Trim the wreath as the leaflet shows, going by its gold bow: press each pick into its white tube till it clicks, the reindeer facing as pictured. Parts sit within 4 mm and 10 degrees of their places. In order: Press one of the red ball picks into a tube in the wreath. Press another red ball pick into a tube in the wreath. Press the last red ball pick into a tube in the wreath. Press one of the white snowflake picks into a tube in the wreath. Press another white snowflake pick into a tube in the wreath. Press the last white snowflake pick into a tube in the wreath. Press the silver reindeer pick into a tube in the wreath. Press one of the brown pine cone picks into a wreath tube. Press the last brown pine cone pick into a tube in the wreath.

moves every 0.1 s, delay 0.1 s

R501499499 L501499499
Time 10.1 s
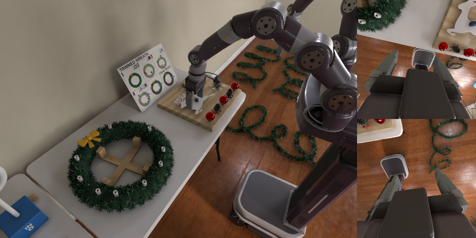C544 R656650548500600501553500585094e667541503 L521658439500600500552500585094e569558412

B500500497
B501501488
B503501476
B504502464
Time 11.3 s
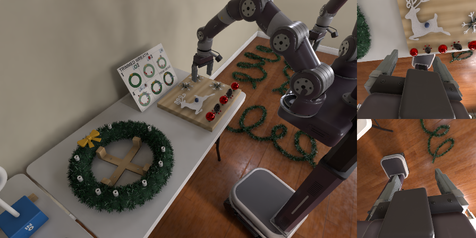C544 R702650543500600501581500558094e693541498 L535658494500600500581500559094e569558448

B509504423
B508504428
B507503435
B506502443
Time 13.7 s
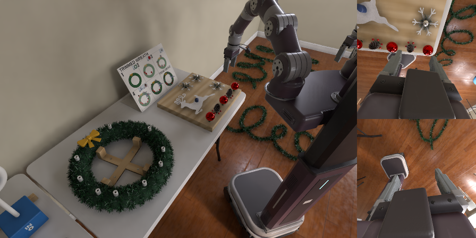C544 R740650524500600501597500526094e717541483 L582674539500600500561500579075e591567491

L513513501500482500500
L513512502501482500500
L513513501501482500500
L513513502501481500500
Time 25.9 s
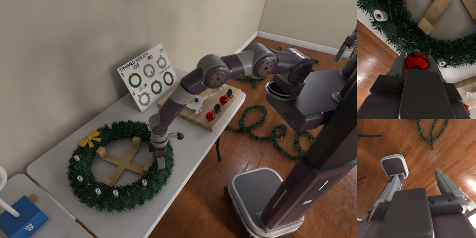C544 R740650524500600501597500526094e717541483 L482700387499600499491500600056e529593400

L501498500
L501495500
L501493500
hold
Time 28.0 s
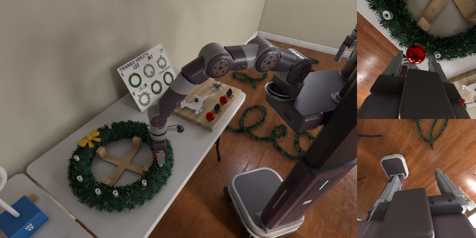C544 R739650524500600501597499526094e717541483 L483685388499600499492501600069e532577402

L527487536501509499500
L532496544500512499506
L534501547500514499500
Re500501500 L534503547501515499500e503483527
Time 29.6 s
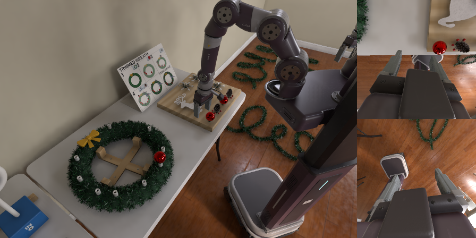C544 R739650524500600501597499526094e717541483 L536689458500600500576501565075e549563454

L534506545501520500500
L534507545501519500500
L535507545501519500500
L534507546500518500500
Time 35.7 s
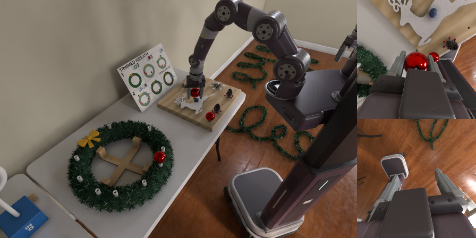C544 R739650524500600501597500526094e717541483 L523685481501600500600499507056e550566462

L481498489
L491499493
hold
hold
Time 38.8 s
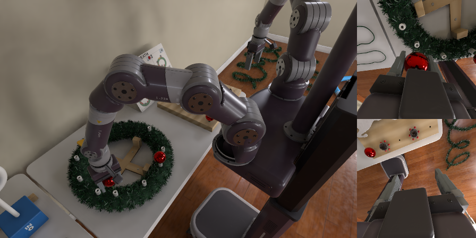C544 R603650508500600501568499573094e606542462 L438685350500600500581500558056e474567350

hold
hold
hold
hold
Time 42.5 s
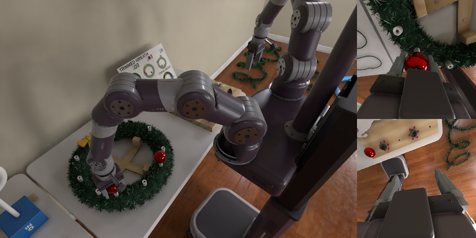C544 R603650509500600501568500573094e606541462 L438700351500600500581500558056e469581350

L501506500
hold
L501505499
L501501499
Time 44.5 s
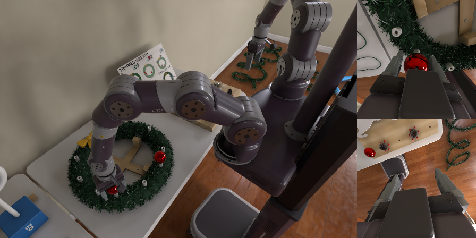C544 R603650509500600501568500573094e606541462 L438700351500600500581500558069e469581351

L502463501
L505455504
L512460512
L520473521
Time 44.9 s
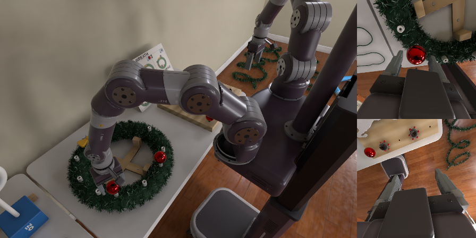C544 R603650509500600501568500573094e606541462 L438687352499600500581501558069e473569351

L529486531500501499500
L536495538500502499506
L539499541
L540499542501501499500
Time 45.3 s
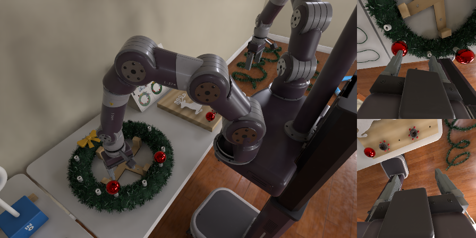C544 R603650509500600501568500573094e606542462 L449680364499600499582501557075e480560359

L539499541501502499500
L539500541
L539500541501502500500
L539500542501502500500
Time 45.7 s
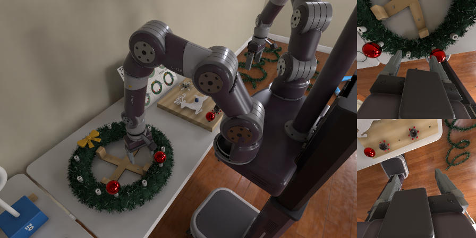C544 R603650509500600501568500573094e606541462 L466680381500600499583501555075e487557372

L540500541501502499500
L539500541501502499500
L539501541501502499500
L539503541501502499500
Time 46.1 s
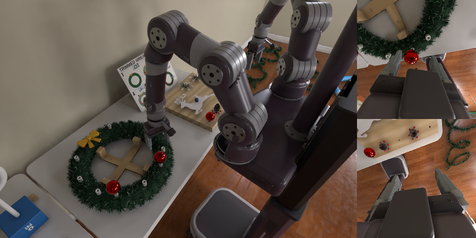C544 R603650509500600501568500573094e606541462 L484680400499600499585501553075e500555390

L538505541501502499500
L538508541501503500500
L538510541
L539510541501502499500
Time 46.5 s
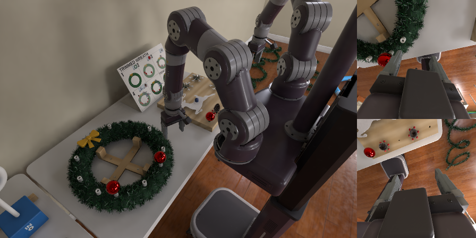C544 R603650509500600501568500573094e606541462 L500682417499600499587501550075e512559403

L538510541501502499500
L538510540501502499500
L538511541501502499500
L538511541501502499500
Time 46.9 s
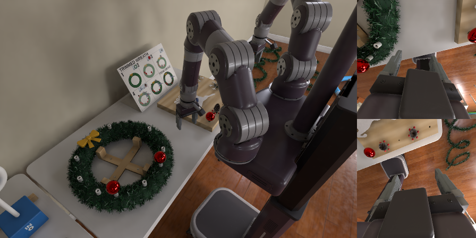C544 R603650509500600501568500573094e606541462 L514686432499600499588501548075e522563411

L538511540501502499500
L538510540501502499500
L537510541501502500500
L537510540
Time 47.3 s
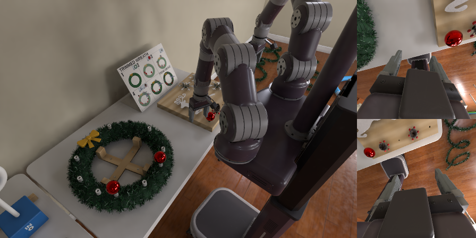C544 R603650509500600501568500573094e606541462 L530691449500600499589501545075e534571419

L536510538501501499500
L533509535501501499500
L525507527
L517505517
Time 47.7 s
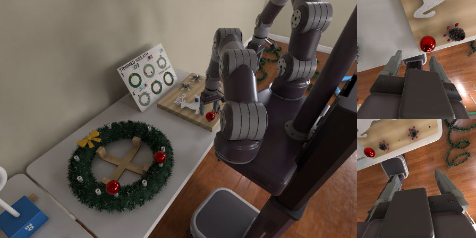C544 R604650509500600501568500573094e606541462 L545695465500600499590501544075e545581424

L508502508
L503500502
hold
hold
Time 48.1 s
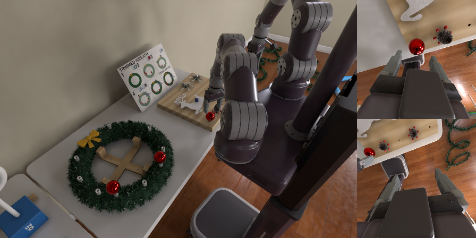C544 R603650509500600501568500573094e606541461 L550696469500600500590500544075e548585426

L499515500
L498531500
L498542499
L499543499
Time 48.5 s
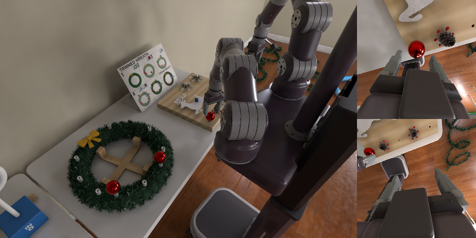C544 R604650509500600501568500573094e606541462 L549703470500600499590500544075e547591427

L499535498
L500522499
L500510499
L500503499
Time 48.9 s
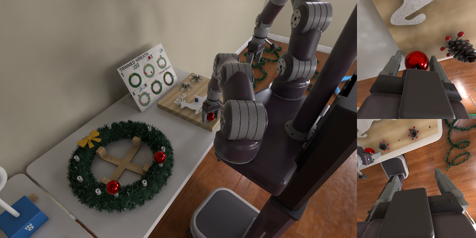C544 R603650509500600501568500573094e606541461 L549717470500600499590500544075e547605427

hold
L500499499501500500460
L500499499500500500460
L500499499500500500460
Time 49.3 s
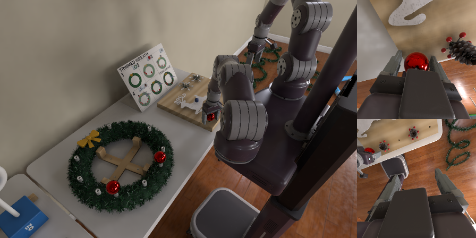C544 R603650509500600501568500573094e606541462 L549718470500600500590500544060e547606427

L500499499500500500490
L500497499500500500490
L500492499500500500490
L500485499
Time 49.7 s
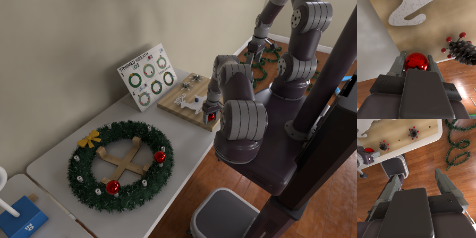C544 R603650509500600501568500573094e606541462 L549718470500600500590500544056e547606427

L500476498
L500470499
L500470499
L500475498
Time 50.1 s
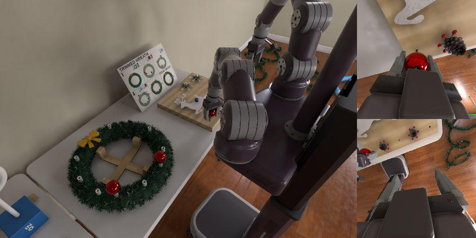C544 R603650509500600501568500573094e606541462 L549709470500600500590500544056e547597427

L500485499
L500494499
hold
hold
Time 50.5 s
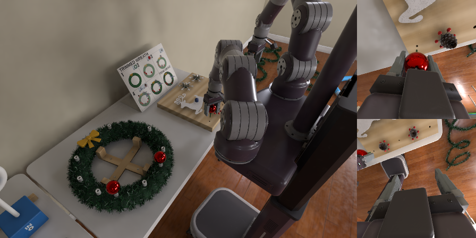C544 R603650509500600501568500573094e606541462 L549703470500600500590500544056e547591427

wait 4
L492496491
L484493483501499500500
L473489473500498500500
L465487465499497500500
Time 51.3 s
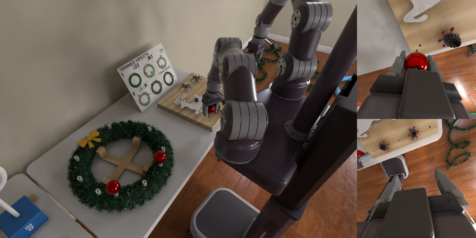C544 R604650509500600501568500573094e606541462 L546701467500600500590500544056e545588426

L460485461499497500500
L460485460500496500500
L459485460500495501500
L459486460499495501500
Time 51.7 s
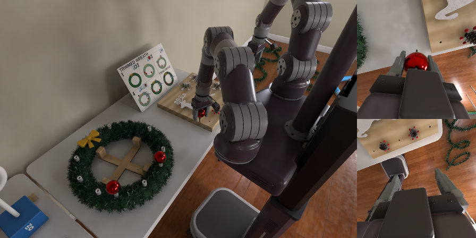C544 R603650509500600501568500573094e606541462 L530696452501600501588499548056e534576421

L459486459499495500500
L459485459499495500500
Re500501500 L459485460499495501500e468481480
L459486460499495501500
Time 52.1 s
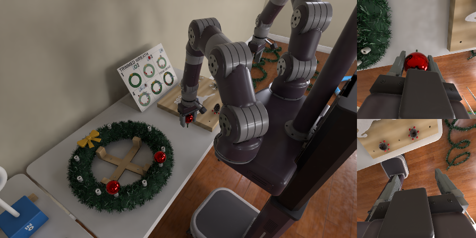C544 R603650509500600501568500573094e606541462 L512690437501600501584499554056e520568413

L459486460499494500500
L459485460499494500500
L459485459499494501500
L458487459499494501500
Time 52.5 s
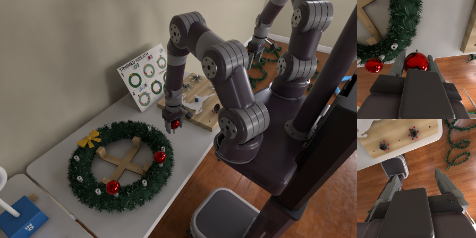C544 R603650509500600501568500573094e606542462 L495684421501600501579499561056e507561402

L458490460499493501500
L458493459499493500500
L458496459499494500500
L457498459499494501500
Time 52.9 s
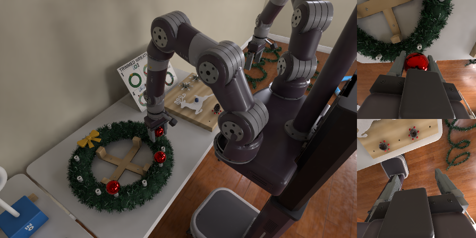C544 R603650509500600501568500573094e606542462 L477680405501600501573499568056e495557389

L457499459499494501500
L457500459499494501500
L457500458499494501500
L457500458499494501500
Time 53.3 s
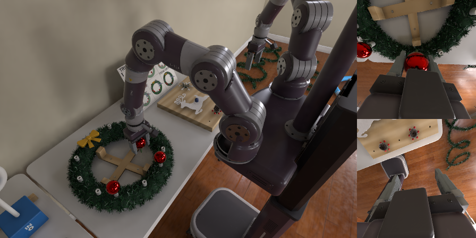C544 R603650509500600501568500573094e606542462 L457680386501600500566499575056e483560373

L457499459500495501500
L457499459500495500500
L458499459499496500500
L458500459499496501500
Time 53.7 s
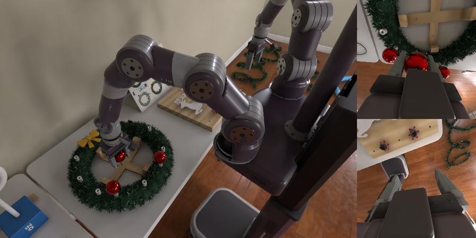C544 R603650509500600501568500573094e606542462 L441680372501600501561499579056e477564364

L460503462499496501500
L464506465499497501500
L474509474499498501500
L484510484
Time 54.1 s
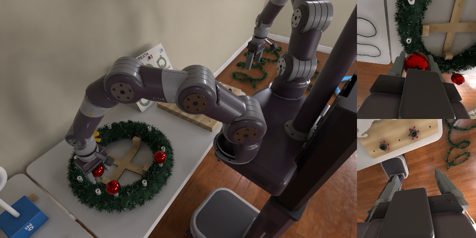C544 R603650509500600501568500573094e606542462 L424681357501600500557499582056e471573354

L493507493
hold
hold
hold
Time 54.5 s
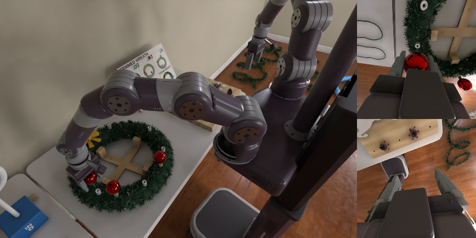C544 R603650509500600501568500573094e606542462 L420684353500600500557500582056e469578351

hold
hold
L501499500
L501499501
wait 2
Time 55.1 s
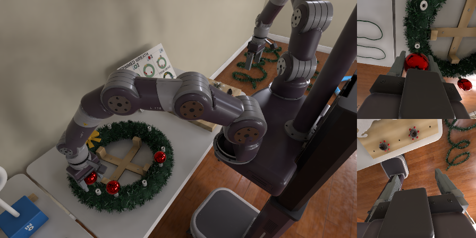C544 R603650509500600501568500573094e606542462 L420684353500600500557500582056e469578352

hold
Re500503497 L502508500
L503516500
L503518500
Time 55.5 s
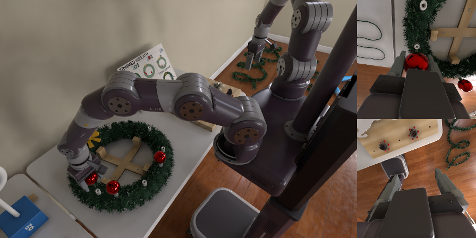C544 R603650509500600501568500573094e606542461 L420687353500600500557500582056e469579352

L501514499
L500512500
L498508501
L499504499
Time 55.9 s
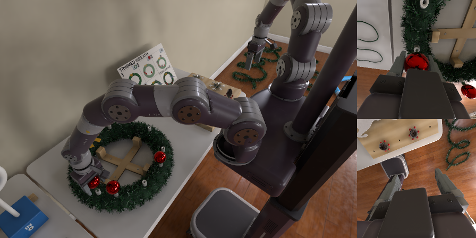C544 R603650509500600501568500573094e606542461 L420693353501600500557500582056e467585352

L501501497
L504501497
L505501499
L504501501
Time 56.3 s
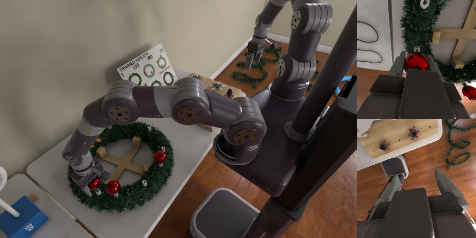C544 R603650509500600501568500573094e606542461 L420694353500600500557500582056e467585351

L502501503
L499500502
L497500500501500500500
L499501499
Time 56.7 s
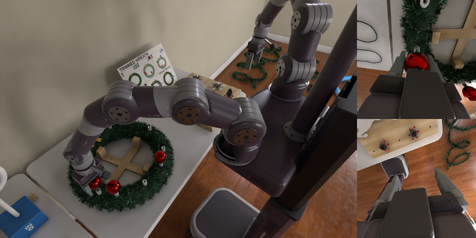C544 R603650509500600501568500573094e606542461 L420694354500600499557500583056e467586352

L502502498
hold
hold
hold
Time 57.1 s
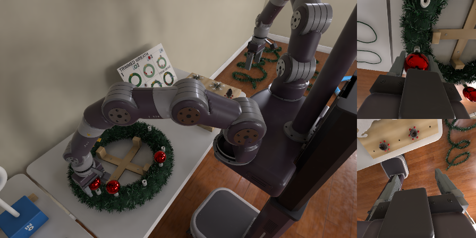C544 R603650509500600501568500573094e606542461 L420695353500600500556500583056e467587351

hold
L501505500
L501511500
L501513499
L501510499
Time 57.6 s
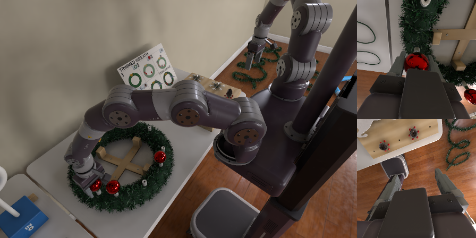C544 R603650509500600501568500573094e606542461 L420699353500600500556500583056e466590351

L501507500
L501505500
L502505500
L502505499
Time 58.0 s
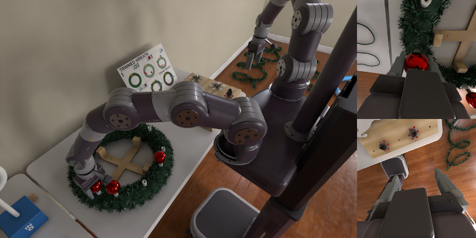C544 R604650509500600501568500573094e606542461 L420700353499600500556500583056e466591352

L502501499
L502497499
L502494499
L502492499
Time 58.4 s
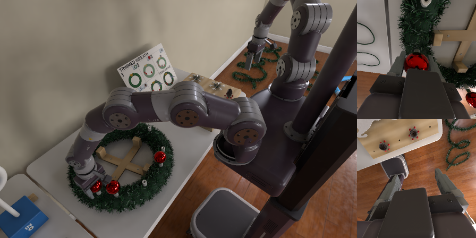C544 R603650509500600501568500573094e606542461 L420700353500600500556500583056e466591352

hold
hold
hold
hold
L501500499
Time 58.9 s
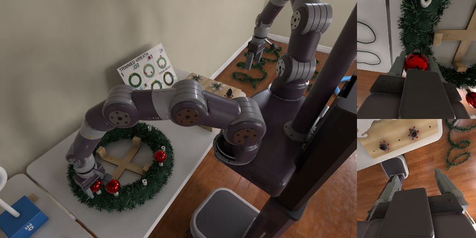C544 R603650509500600501568500573094e606542461 L420699353499600499556501583056e467589352

L501503499501500499515
L501502500501500500513
hold
L501499500
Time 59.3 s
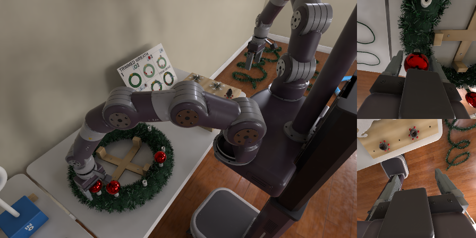C544 R603650509500600501568500573094e606542461 L420700353500600500556501583069e466590352

L501498500
L501489500
L501477500
L501463502
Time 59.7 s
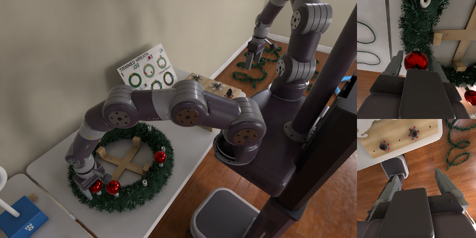C544 R603650509500600501568500573094e606542461 L420697353500600500556500583069e467589352

L504455506
L510462517500499499500
L516476530500498499471
L521489542500498499500
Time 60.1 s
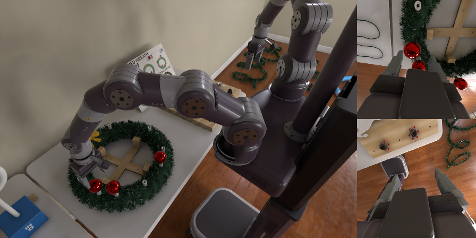C544 R603650508500600501568500573094e606542461 L423682358499600500555500583069e470575354

L524497548500497499500
L526503551500496499500
L525507551501496500500
L525510551501496500500
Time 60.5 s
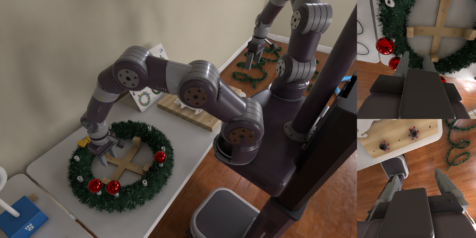C544 R603650509500600501568500573094e606542461 L433681378500600499551501586040e475570365

L526511550501495500500
L526511551501495500500
L525511550501495500500
L525511551500495500500
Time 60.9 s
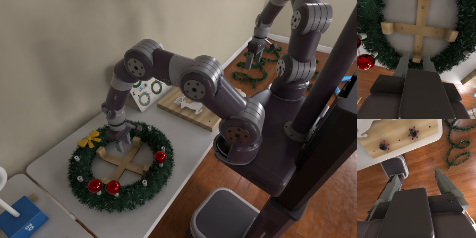C544 R603650509500600501568500573094e606542461 L443686399500600500545500589040e479572379

L525512551500495500500
L525512551501495500500
L525512550501495499500
L525511550501495499500
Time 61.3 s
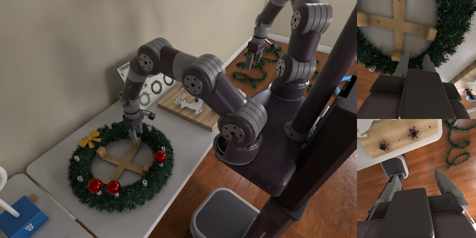C544 R603650509500600501568500573094e606542461 L455691422500600499538501593040e487578396

L525512550501496500500
L524512548501497501500
L522512543501497500500
L516509533
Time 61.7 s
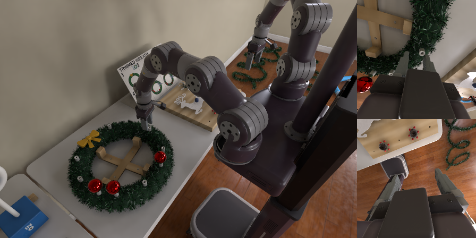C544 R603650509500600501568500573094e606542461 L464696440500600499533501594040e493584405

L511507521
L506504510
hold
hold
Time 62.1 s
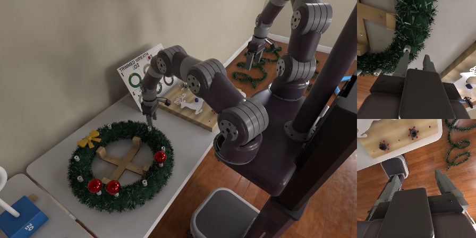C544 R603650509500600501568500573094e606542461 L468699448500600499532501595040e497590411

hold
hold
hold
L499499498
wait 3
